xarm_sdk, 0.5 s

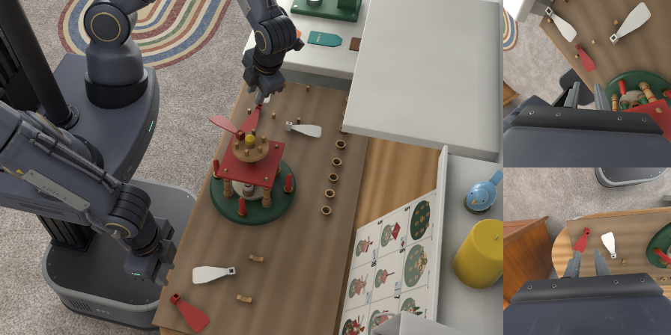R 371 -335 156, 14 0 -99, 0 100 0, 26. L 428 165 166, -24 12 -96, 69 -68 -25, 26. Base. Camera 672 -711 1106, -17 56 -81, 97 25 -3
right.set_servo_cartesian([371.5, -334.9, 156.4, 179.9, 7.8, 179.7])
right.set_gripper_position(198)
left.set_servo_cartesian([428.4, 165.4, 165.8, -165.2, 4.6, 46.8])
left.set_gripper_position(205)
base.move(0.0, 0.0, 0.0)

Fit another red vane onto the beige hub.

right.set_servo_cartesian([371.3, -335.0, 156.4, 179.9, 7.8, 179.7])
left.set_servo_cartesian([427.1, 240.1, 78.8, -158.3, -7.1, 80.4])
base.move(-0.1, 0.0, 0.0)
